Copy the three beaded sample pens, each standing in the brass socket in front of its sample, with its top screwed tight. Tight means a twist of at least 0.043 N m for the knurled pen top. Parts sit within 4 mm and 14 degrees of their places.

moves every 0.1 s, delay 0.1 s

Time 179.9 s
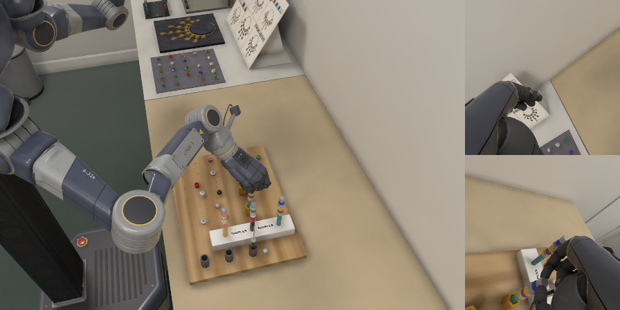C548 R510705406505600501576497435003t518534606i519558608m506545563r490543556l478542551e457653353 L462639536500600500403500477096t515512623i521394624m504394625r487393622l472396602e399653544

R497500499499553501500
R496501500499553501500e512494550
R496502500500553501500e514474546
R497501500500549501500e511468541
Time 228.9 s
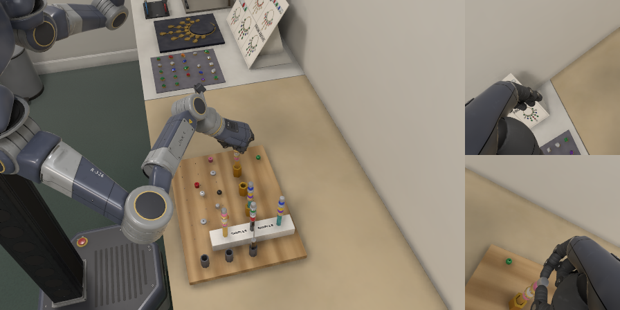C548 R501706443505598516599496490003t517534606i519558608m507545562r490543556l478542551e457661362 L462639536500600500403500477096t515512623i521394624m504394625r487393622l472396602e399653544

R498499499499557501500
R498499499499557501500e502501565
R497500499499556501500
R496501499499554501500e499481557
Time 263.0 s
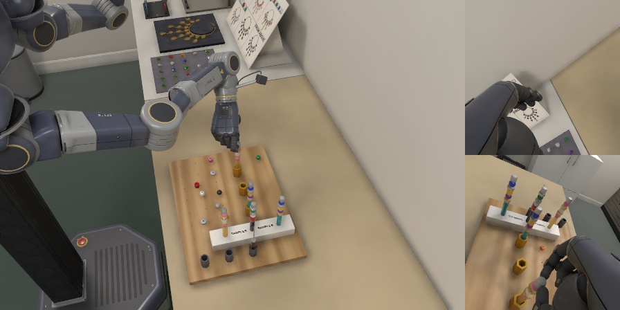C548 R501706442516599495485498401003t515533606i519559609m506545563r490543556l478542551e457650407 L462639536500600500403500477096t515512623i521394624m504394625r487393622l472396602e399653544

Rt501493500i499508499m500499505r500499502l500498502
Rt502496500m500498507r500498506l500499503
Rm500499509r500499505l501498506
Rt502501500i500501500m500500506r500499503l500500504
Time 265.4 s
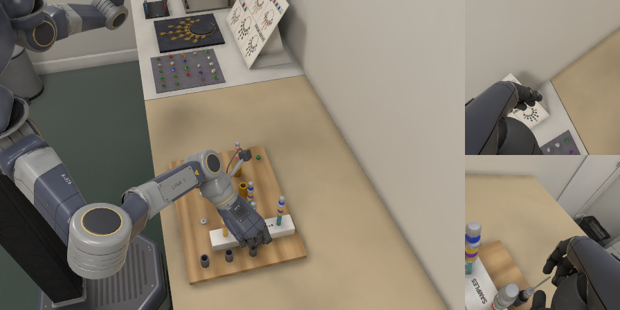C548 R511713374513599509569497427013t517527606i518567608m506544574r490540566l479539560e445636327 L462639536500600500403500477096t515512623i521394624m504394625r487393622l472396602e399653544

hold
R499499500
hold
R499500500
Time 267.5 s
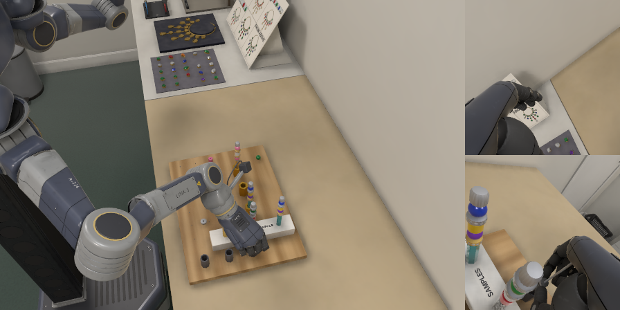C548 R511724374514599509568497427002t517533607i518557609m507544574r490540566l479539560e446642329 L462639536500600500403500477096t515512623i521394624m504394625r487393622l472396602e399653544

Rt501504497i501496496m500500497r500500497l500500497
R499496499t501506497i501495497
R499491499m500500497r500500497l501500497
R499482500t500505498i501494497m500500497r500500497l501501497
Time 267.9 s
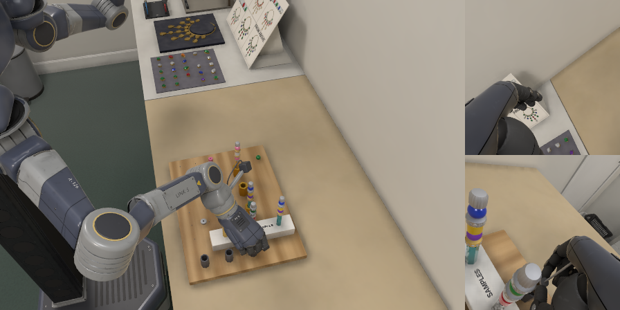C548 R511722374514599509568497427001t518534606i519557608m507544571r490540563l479539557e446642328 L462639536500600500403500477096t515512623i521394624m504394625r487393622l472396602e399653544

R499472500i501493497m500500497e501485499
R499460500t500505498m500500497r500500497l500500498e499476496
R499449500m500500497r500500497l500500498e498471495
R498443501e495468495
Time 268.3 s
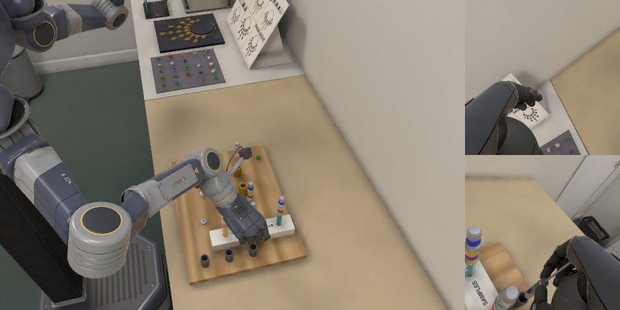C548 R511708374514599509568497427001t518534606i518557608m507544568r491540560l479540554e445635327 L462639536500600500403500477096t515512623i521394624m504394625r487393622l472396602e399653544

R498441502m500500497r500501498l500501498e497468500
R498446510e501472505
R498455520500500500500
R496471533m500501498r499501499l500501499
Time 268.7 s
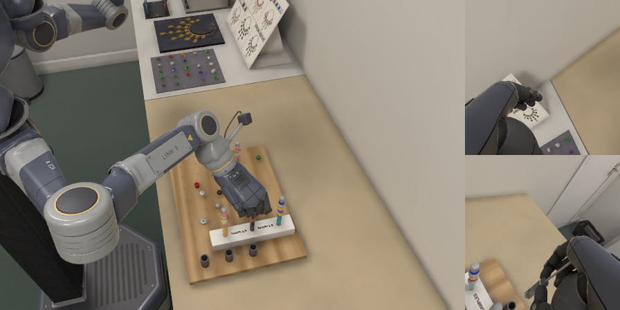C548 R510683377514599509568497427001t518534606i518557608m507544565r491541558l479541552e443621326 L462639536500600500403500477096t515512623i521394624m504394625r487393622l472396602e399653544

R495485544e525494532
R495499552e529500539
R495510556r500501499e530508545
R494519556e528515548
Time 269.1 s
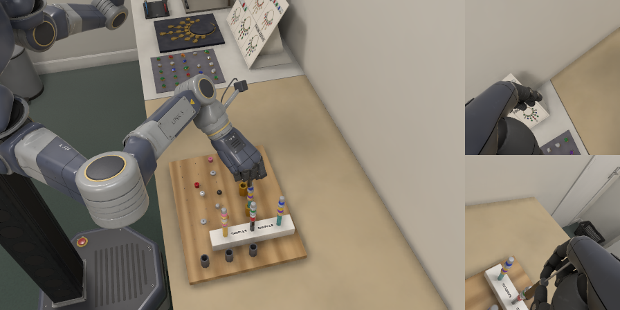C548 R508679398514599509568497427002t518534606i518557608m507545563r490541557l478541552e453618338 L462639536500600500403500477096t515512623i521394624m504394625r487393622l472396602e399653544

R494526552e523519547
R495536544e517523542
R496545534e512528537 Le502500499
R497546521e507528526 Le500500499
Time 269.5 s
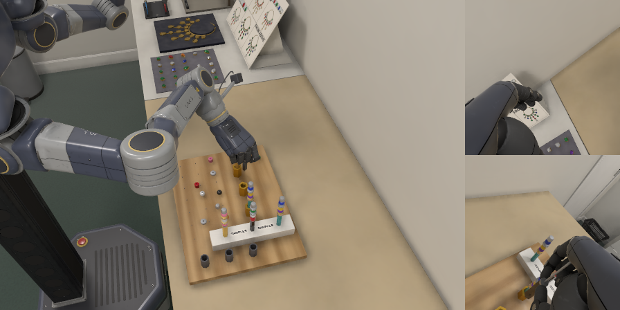C548 R506693420514599508568497427002t518534606i518557608m507545563r490542556l478541551e462626359 L462639536500600500403500477096t515512623i521394624m504394625r487393622l472396602e399653544

R498543509e503525517
R499531502
R499518500
R499508499
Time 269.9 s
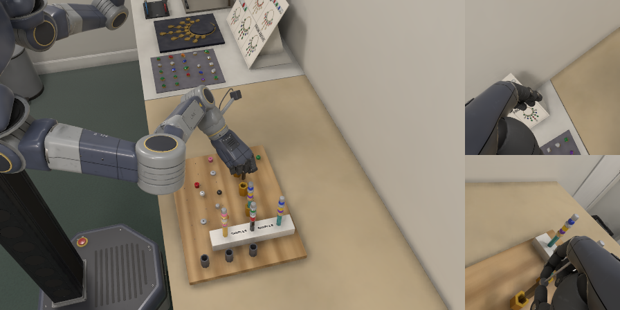C548 R506710424514599508568497427002t518534606i518557608m507545563r490542556l478541551e464636367 L462639536500600500403500477096t515512623i521394624m504394625r487393622l472396602e399653544

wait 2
R499499499
R499500499
R499504498
R500510498
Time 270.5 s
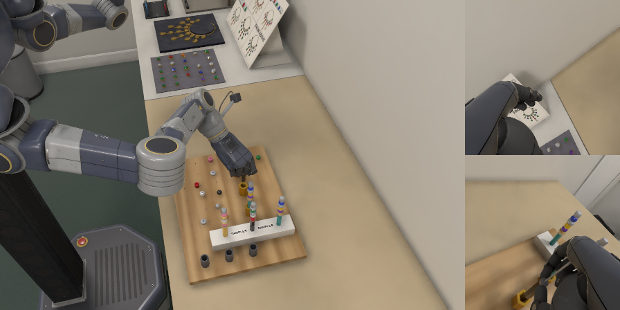C548 R505711424514599509568497427002t518534606i518557608m507545563r490542556l478541551e464638367 L462639536500600500403500477096t515512623i521394624m504394625r487393622l472396602e399653544

R500513498
R499514499
R498515499e500506505
R498517500
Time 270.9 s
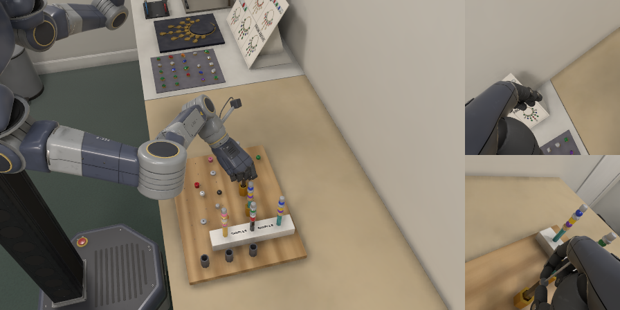C548 R506717424514599509568497427002t518534606i518557608m507545563r490542556l478541551e464641368 L462639536500600500403500477096t515512623i521394624m504394625r487393622l472396602e399653544

R498514500
R498510500
R498505500
R499501500
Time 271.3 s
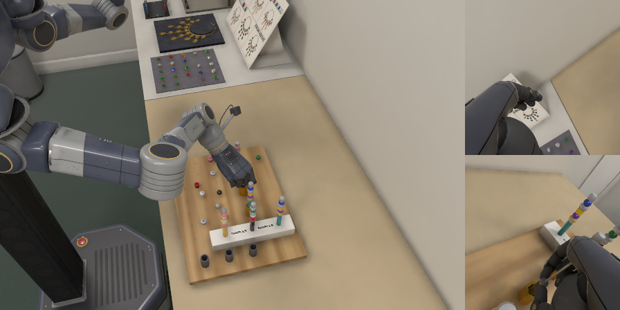C548 R505723424514599508568497427002t518534606i518557608m507545563r490542556l478541551e463645369 L462639536500600500403500477096t515512623i521394624m504394625r487393622l472396602e399653544

hold
hold
hold
Re497514498
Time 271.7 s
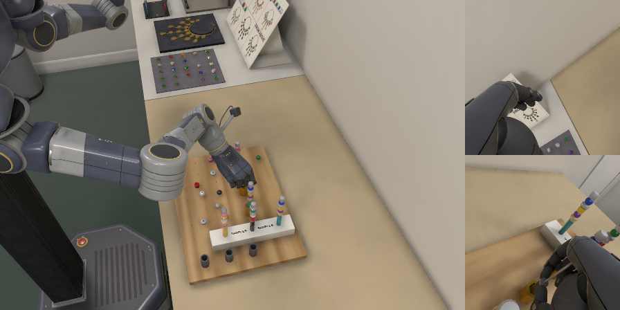C548 R505724424514599508568497427002t518534606i518557608m507545563r490542556l478541551e463645369 L462639536500600500403500477096t515512623i521394624m504394625r487393622l472396602e399653544

Re492530493
Re488538493
Re486537495
Re485536499
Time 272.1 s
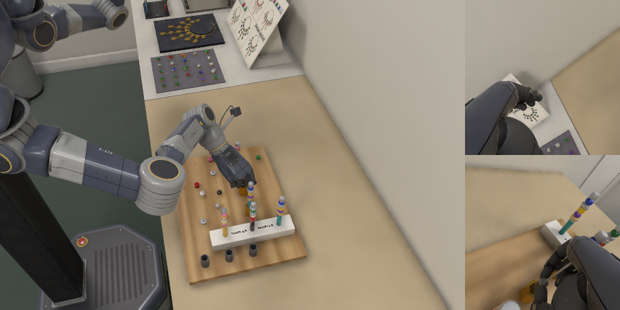C548 R505723424514599509568497427002t518534606i518557608m507545563r490542556l478541551e460655366 L462639536500600500403500477096t515512623i521394624m504394625r487393622l472396602e399653544

Re483536501
Re482534504
Re481532507
Re480531510
